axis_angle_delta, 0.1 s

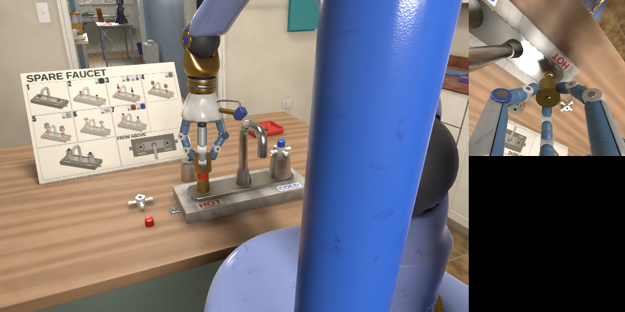R 518 62 963, 1 2 -100, -20 98 2, 32, tips 0 -22 146, 22 13 146, -21 12 147. Base. Camera -179 263 1290, 85 -34 -41, -37 -93 -1

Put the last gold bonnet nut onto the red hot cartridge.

position: 0.0 0.0 -0.4; gripper: 1.7; thumb: 0.0 1.2 -0.5; index: -1.7 -0.8 -0.8; middle: 1.7 -1.0 -0.8
